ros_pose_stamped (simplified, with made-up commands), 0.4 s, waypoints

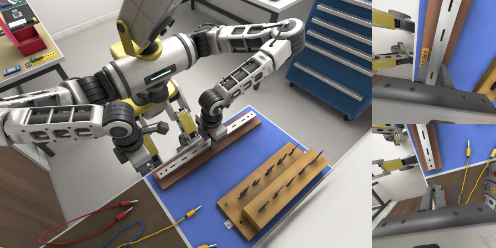R 313 -195 897, 0 0 -100, 100 0 0, 9. L 310 56 780, 0 0 -100, 100 1 0, 27. Base. Camera 631 -213 1439, -53 29 -79, 56 82 -7
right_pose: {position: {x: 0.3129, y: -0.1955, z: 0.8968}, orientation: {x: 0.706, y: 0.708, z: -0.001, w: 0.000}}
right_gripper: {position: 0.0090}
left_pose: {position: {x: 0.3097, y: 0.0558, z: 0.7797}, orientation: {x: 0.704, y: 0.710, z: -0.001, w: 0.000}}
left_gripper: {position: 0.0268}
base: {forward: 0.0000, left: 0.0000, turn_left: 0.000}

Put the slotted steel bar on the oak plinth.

right_pose: {position: {x: 0.3127, y: -0.1954, z: 0.8969}, orientation: {x: 0.706, y: 0.708, z: -0.001, w: 0.001}}
right_gripper: {position: 0.0000}
left_pose: {position: {x: 0.3103, y: 0.0560, z: 0.7807}, orientation: {x: 0.704, y: 0.710, z: 0.000, w: 0.001}}
left_gripper: {position: 0.0000}
base: {forward: -0.0001, left: 0.0000, turn_left: 0.000}
